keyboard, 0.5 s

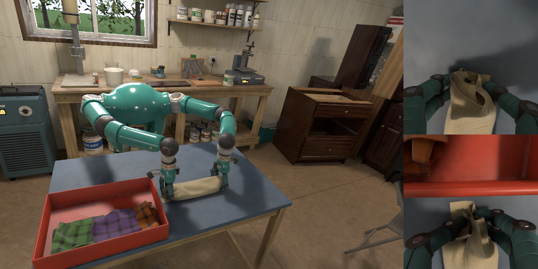R -75 671 717, 0 100 0, -43 0 90, 12, tips 0 -13 143, 12 16 145, -12 16 145. L 153 672 815, 0 100 1, 43 1 -90, 35, tips 0 26 145, 12 -26 147, -12 -27 146. Base. Camera 689, 5 46 89, 99 -11 0

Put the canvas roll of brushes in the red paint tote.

R> r1 x12 thumb 0 20 -9 index 0 -16 -5 middle 0 -16 -6 L> r1 x35 thumb 0 -26 -10 index 0 20 -6 middle 0 21 -6
